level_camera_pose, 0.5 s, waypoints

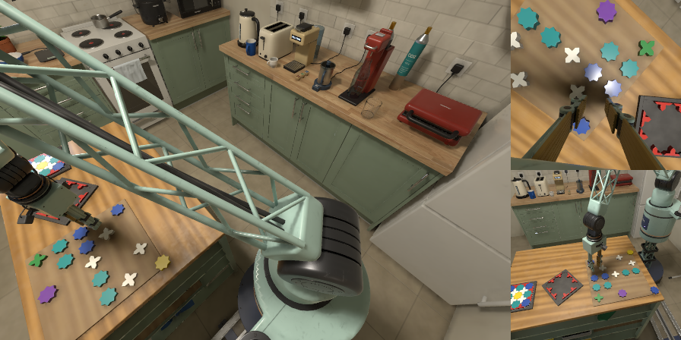R -645 747 292, -3 100 0, -96 -3 27, 48. Base. Camera 821, 0 81 58, 100 0 0
R339687323497600500404497527048 B500500500

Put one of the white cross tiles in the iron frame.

R351691316500600500404500528048
